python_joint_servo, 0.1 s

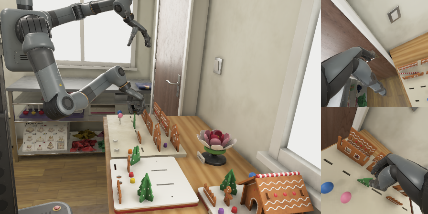R joints 8 27 -36 115 -5 -83 58, 521 -158 101, 0 0 -100, 97 -25 0, 16, tips 17 30 123, 25 63 124, 6 62 125, -13 40 67. L joints 98 54 -70 88 -104 80 -124, 606 36 428, 0 0 -100, -100 0 0, 96, tips 17 13 122, 29 -106 123, 6 -107 125, -18 -107 121. Torso joints 770. Base. Camera 28 -1312 513, 46 84 -29, 88 -46 8
right.servo_j([0.135, 0.466, -0.623, 2.002, -0.080, -1.455, 1.010])
right.gripper.move(0.016)
right.move_thumb(0.017, 0.030, 0.123)
right.move_index(0.025, 0.063, 0.124)
right.move_middle(0.006, 0.062, 0.125)
right.move_ring(-0.013, 0.040, 0.067)
left.servo_j([1.711, 0.950, -1.227, 1.536, -1.818, 1.389, -2.158])
left.gripper.move(0.096)
left.move_thumb(0.017, 0.013, 0.122)
left.move_index(0.029, -0.106, 0.123)
left.move_middle(0.006, -0.107, 0.125)
left.move_ring(-0.018, -0.107, 0.121)
torso.move(0.770)
base.move(0.000, 0.000, 0.000)

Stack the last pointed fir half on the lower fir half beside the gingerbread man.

right.servo_j([0.113, 0.465, -0.635, 1.974, -0.106, -1.402, 1.027])
right.gripper.move(0.010)
right.move_thumb(0.017, 0.032, 0.123)
right.move_index(0.025, 0.059, 0.124)
right.move_middle(0.006, 0.057, 0.125)
